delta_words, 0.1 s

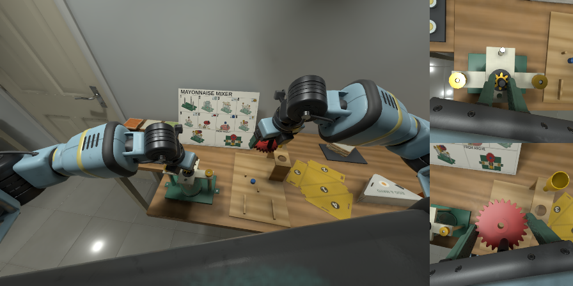R 170 333 350, -8 93 36, 97 -1 25, 89. L -102 426 315, 12 93 35, 95 0 -32, 22. Base. Head -8 44. Camera 582, 0 70 72, 100 0 0

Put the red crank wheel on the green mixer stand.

R right 0 close 11 L right 0 open 10 B500500500 E500500
